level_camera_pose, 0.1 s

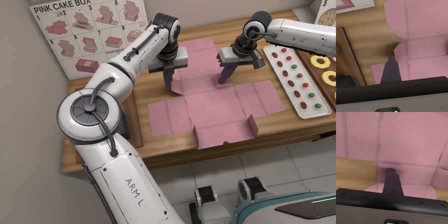R 185 606 406, -17 98 -3, -97 -17 -17, 0. L -41 559 366, -5 100 0, 98 5 18, 0. Base. Camera 627, -7 91 40, 100 8 0
R546651351483598497403483483000 L490640341495600500598505518000 B500500500

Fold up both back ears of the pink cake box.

R546652351483598497403482483000 L498639343503600500598497517000
